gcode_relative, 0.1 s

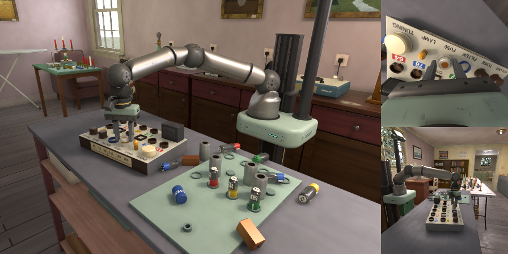R 700 -182 84, 0 0 -100, 62 -78 0, 40. Base. Camera 1118 555 460, -67 -65 -37, -70 71 2

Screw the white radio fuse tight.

G91 G1 X0.0 Y0.3 Z-0.4 A0.0 B0.0 C12.1 S40.4
